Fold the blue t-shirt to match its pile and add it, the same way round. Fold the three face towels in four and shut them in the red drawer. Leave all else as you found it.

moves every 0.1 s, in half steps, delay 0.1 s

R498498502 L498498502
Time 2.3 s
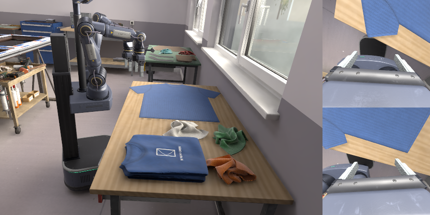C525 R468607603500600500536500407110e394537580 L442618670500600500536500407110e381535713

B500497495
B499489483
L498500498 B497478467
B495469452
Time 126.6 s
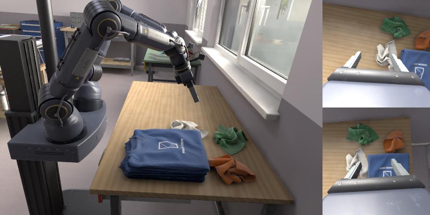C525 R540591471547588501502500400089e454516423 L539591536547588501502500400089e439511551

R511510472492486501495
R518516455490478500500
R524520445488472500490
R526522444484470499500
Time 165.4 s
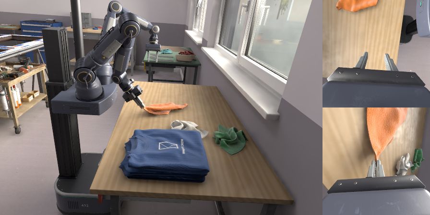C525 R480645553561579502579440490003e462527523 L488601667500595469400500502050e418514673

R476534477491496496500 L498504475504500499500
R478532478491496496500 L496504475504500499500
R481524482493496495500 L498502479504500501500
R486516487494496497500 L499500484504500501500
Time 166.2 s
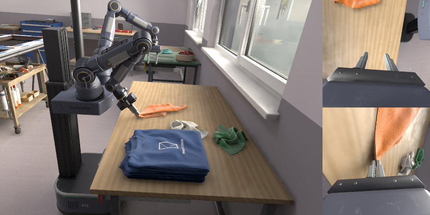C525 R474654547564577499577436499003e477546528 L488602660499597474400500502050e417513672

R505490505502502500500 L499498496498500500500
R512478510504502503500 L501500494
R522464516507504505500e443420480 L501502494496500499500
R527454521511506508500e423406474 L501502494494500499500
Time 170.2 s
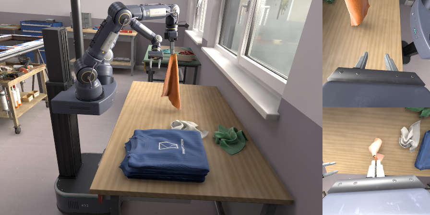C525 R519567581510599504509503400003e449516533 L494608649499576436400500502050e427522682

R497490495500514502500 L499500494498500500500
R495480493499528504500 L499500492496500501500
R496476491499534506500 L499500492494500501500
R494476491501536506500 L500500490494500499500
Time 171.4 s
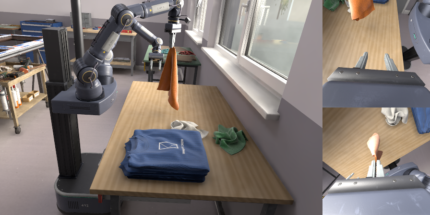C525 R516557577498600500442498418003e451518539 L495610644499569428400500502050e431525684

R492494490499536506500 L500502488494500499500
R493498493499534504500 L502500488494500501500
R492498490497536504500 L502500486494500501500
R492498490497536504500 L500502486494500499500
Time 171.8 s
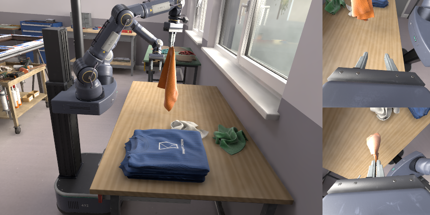C525 R515556576494600500425496434003e452518540 L496610642498566425400500502050e432526685

R492500490497536504500 L501502484494500499500
R490500490497536504500 L501502484494500501500
R490500490497534504500 L503502482494500501500
R490502490497536504500 L503502482494500499500
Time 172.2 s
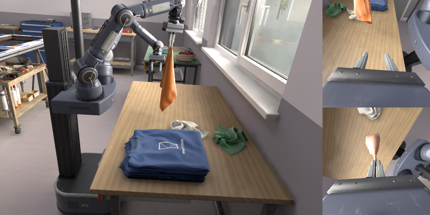C525 R514556574491600499410492457003e451517540 L496611639498562422400500502050e433528687

R490502490497536504500 L501502482494500499500
R492502490497534504500 L501502482494500499500
R493502493495534503500 L502502480494500499500
R493504495495536505500 L502504480494500501500
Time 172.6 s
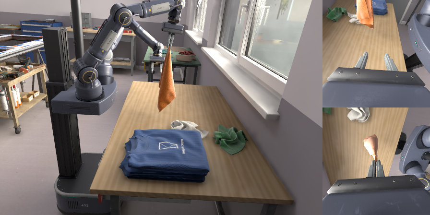C525 R512557572488599500402488486003e450517540 L497612635499558419400500502050e435531688

R494506497497528504500 L502504480494500501500
R496508497500520502500e503502492 L504504478494500499497
R496514497500510500500 L502504478494500499500
R497524495 L502504478494498499496
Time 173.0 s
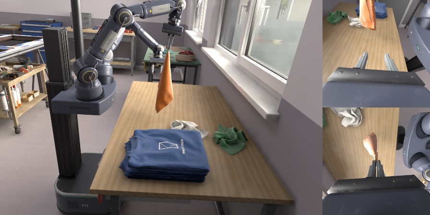C525 R512560572486599500401486502003e450517539 L498613630498554416400500502048e438533689

R496532497 L500504476494498501500
R496534497 L500506476494500501500
R498528498 L502506480
R498522498 L501504484498500500500
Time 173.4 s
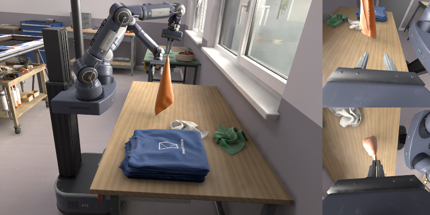C525 R512566572486599500401486502003e449516538 L499614626498551414400500502046e440535690

R498512498 L498502489498500500500
hold
L498498500
hold
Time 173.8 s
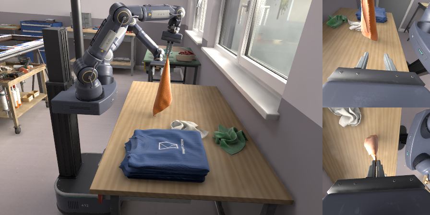C525 R512568572486599500401486502003e449516538 L499615625498550413400500502046e441536690

hold
hold
hold
hold
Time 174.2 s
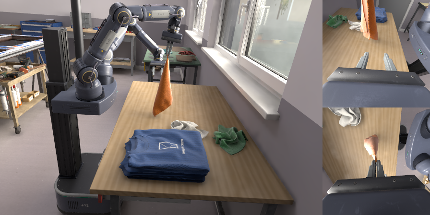C525 R512568572486599500401486502003e449516538 L499615625498550413400500502046e441536690

hold
hold
hold
hold
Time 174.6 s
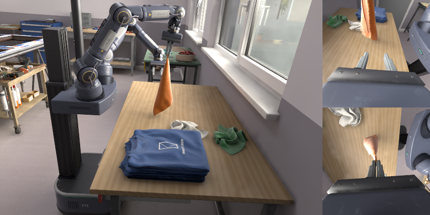C525 R512568572486599500401486502003e449516538 L499615625498550413400500502046e441536690

hold
hold
hold
hold
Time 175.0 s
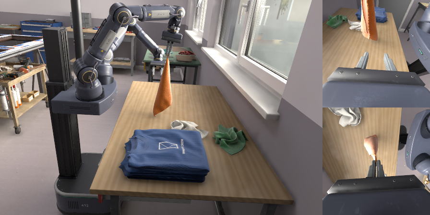C525 R512568572486599500401486501003e449516538 L499615625498550413400500502046e441536690

hold
hold
hold
hold
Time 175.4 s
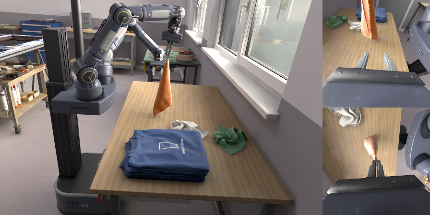C525 R512568572486599500401486501003e449516538 L499615625498550413400500502046e441536690

hold
hold
hold
hold
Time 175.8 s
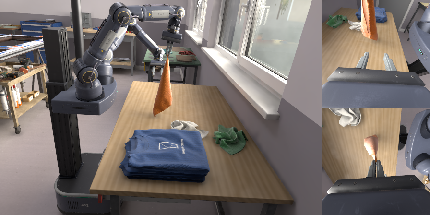C525 R512568572486599500401486501003e449516538 L499615625498550413400500502046e441536690

hold
hold
hold
hold
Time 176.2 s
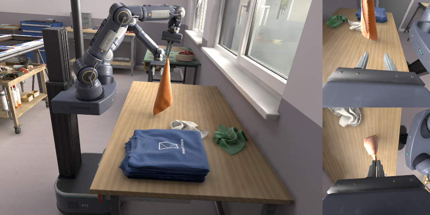C525 R512568572486599500401486501003e449516538 L499615625498550413400500502046e441536690

hold
hold
hold
hold
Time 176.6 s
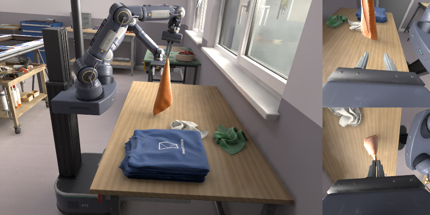C525 R512568572486599500401486501003e449516538 L499615625498550413400500502046e441536690

L497502485500494500497
L493506470498486500500
L492508454498478500500
L492512444498472498500
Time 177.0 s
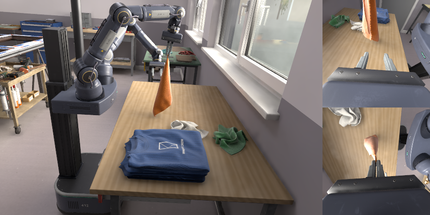C525 R512568572486599500401486502003e449516538 L498616621505549413400500495045e440535690

L494514444498470498496
L497512447498468500494
L503514452498468500500
L506514454498470500500
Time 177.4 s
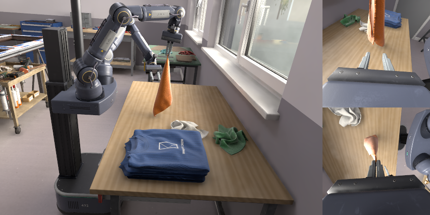C525 R512568572486599500401486501003e449516538 L498620608527548416405500469037e438538693

L509514459498476500500
L513514462498482500500
L514514466498486498500
L514514466500488498496
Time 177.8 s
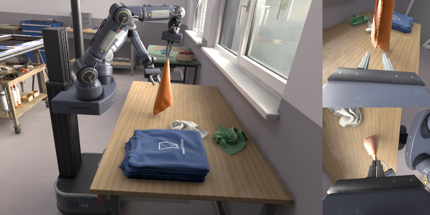C525 R512568572486599500401486501003e449516538 L500623600538546420410500457037e441548699

L514514468500488500500
L514514468498488500500
L510510475498490498500
L507506483500494498500e511566506
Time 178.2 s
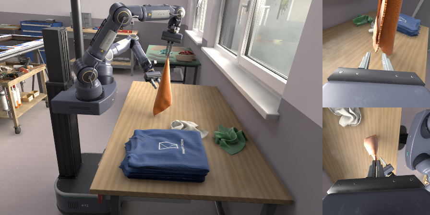C525 R512568572486599500401486501003e449516538 L504626593546545424414500448033e446575706

hold
L500500498500498500500
hold
hold
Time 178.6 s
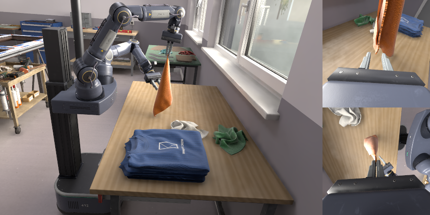C525 R512568572486599500401486501003e449516537 L505627592547545424415500447033e447579706

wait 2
L501500494
L504504491
L507508485
L509510481
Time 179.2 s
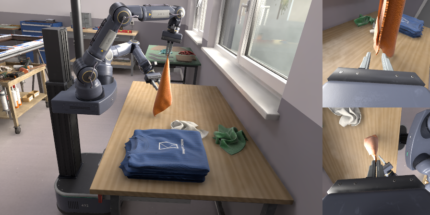C525 R512568572486599500401486501003e449516537 L505627591547545424415500447033e448581705

L510510479
L509510481500500500497
L509510481500500500497
L509508481500500500497
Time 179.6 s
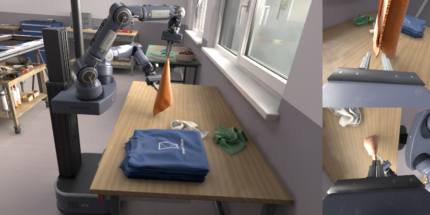C525 R512568572486599500401486501003e449516537 L508630588547545424415500447033e452585703

L509506485
L506504489
L501502494
hold
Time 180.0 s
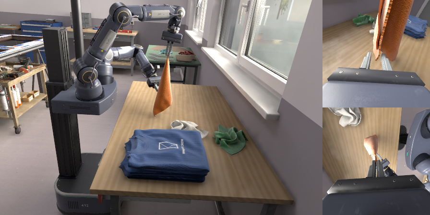C525 R512568572486599500401486501003e449516537 L510631584547545424415500447030e455588700

hold
L498500500500500498491
hold
hold
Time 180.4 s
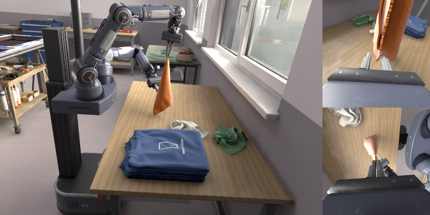C525 R512568572486599500401486501003e449516537 L510632584547545424415500447030e455589700

hold
L498498498500500500490
hold
L498498500500500500495
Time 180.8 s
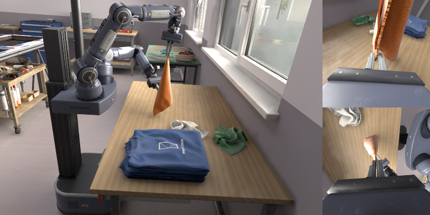C525 R512568572486599500401486501003e449516537 L510632584547545424415500447010e455589700

L498498500500500500495
hold
hold
hold
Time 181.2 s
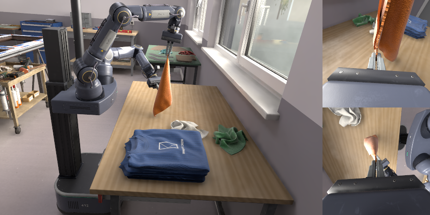C525 R512568572486599500401486501003e449516537 L510632584547545424415500447004e455589700

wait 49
R497500491502500498500 L499496508504504503500
R499502486507502497500 L498492520508508503500
R500502478511502496500 L499488528511512504500
R503502474513500494500 L500486533513514506500
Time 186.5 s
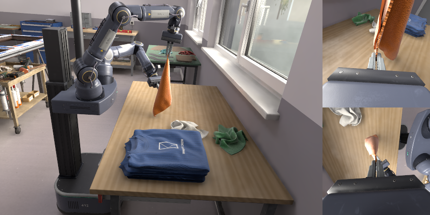C525 R512569571487599503401487502003e448515536 L510631587544548424414500450004e456579700

R503504472514500492500 L507474538513514506500
R503504472514502490500 L511466541515514505500
R505504474516502491500 L509464540517514505500
R504504476516502493500 L505466538517514505500
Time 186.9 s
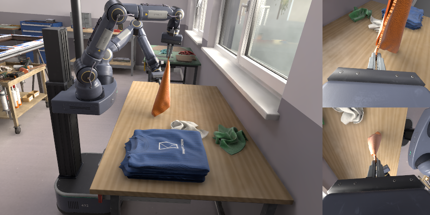C525 R513570565494599514400493501003e443512526 L512625596533558426408502460004e453532675

R506506477515502495500 L506466534519514505500
R506504479514502492500 L507464532520512504500
R506504479514500492500 L507462530520510502500
R506504479514500492500 L507458528520510502500
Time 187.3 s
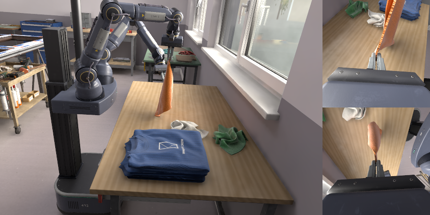C525 R515571560498597524400498502003e441512522 L514618602525568431405503469004e448523666

R508506479515502495500 L510454526520510504500
R508506479515502495500 L510452524520510504500
R507506483514500492500 L509454520520512502500
R505504485514500492500 L509452516520512502500
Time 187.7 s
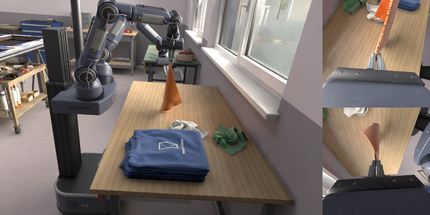C525 R517573556503594535400502502003e439512517 L516609608519578440403506476004e443517660

R504504487513502494500 L508452512520508502500
R506504487511502494500 L510452512523508498500
R506506487511500494500 L512452510523508498500
R506506489511500496500 L511452508523508498500
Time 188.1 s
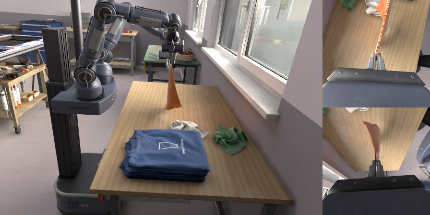C525 R518574553507590543400507503003e437512513 L518598612515587452402509485004e440514655

R508506491511502496500 L511450508525508498500
R508506491509502494500 L511450508525508498500
R510504492509500494500 L509450506523508498500
R509506494511500496500 L509448504523508498500
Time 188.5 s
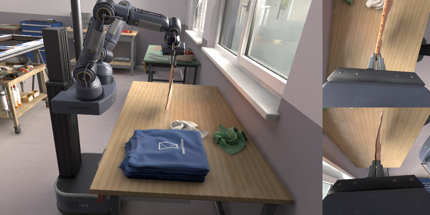C525 R520576551511586551401510505003e437512511 L521588613514594468401512493004e439512650

R507506495509502496500 L509454504520506500500
R505504497507502495500 L506464501516506499500
L502478502510504500500
L500490502
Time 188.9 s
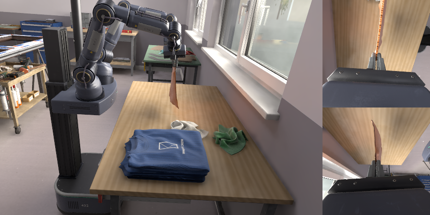C525 R522577550514581557401513506003e437513509 L524578614514597481401514500004e440512646

R498500500500500500500
hold
hold
hold
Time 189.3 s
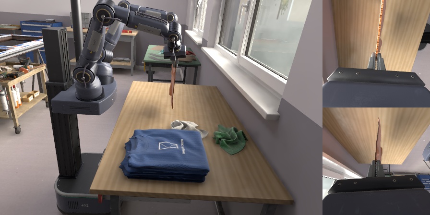C525 R523577550514581558401513506003e438513509 L524577614513598483401514501004e441512645

hold
hold
hold
hold
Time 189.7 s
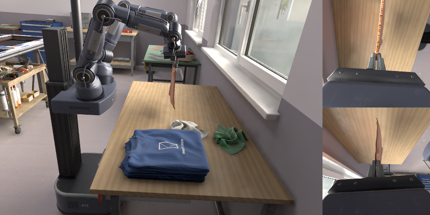C525 R523577550514581558401513506003e438513509 L524577613513598483401514501004e441512645

hold
hold
hold
hold
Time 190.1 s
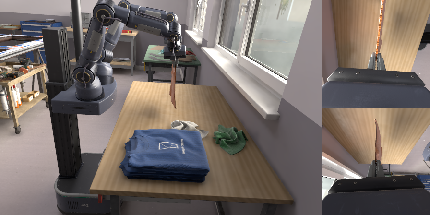C525 R523577550514581558401513506003e438513509 L524577613513598483401514501004e441512645

hold
hold
hold
hold
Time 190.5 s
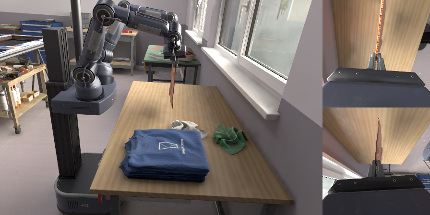C525 R523577550514581558401513506003e438513509 L524577613513598483401514501004e441512645

hold
hold
hold
hold
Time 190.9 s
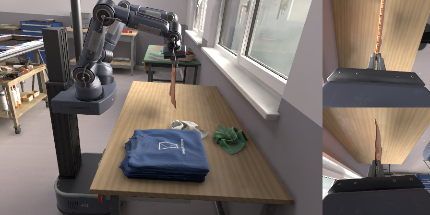C525 R523577550514581558401513506003e438513509 L524577613513598483401514501004e441512645

hold
hold
hold
hold
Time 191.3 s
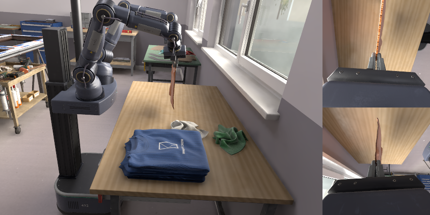C525 R523577550514581558401513506003e438513509 L524577613513598483401514501004e441512645

hold
hold
hold
hold
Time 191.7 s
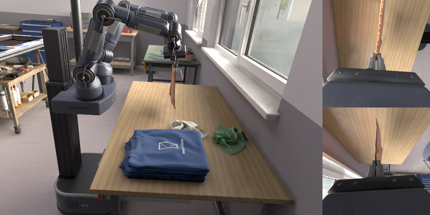C525 R523577550514581558401513506003e438513509 L524577613513598483401514501004e441512645

hold
hold
R486498500498500500500 L486504501
R474500499496500501500 L473508501502500502500
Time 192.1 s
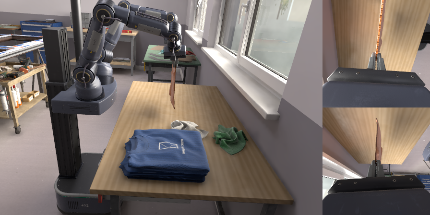C525 R522577550514581558401513506003e438513509 L524577613513598483401514501004e441512645

R460500499495500503500 L459512503
R451502499495498505500 L453516502504500503500
R449504499495498503500 L449516501503500505500
R449506499493500503500 L449516501503500505500
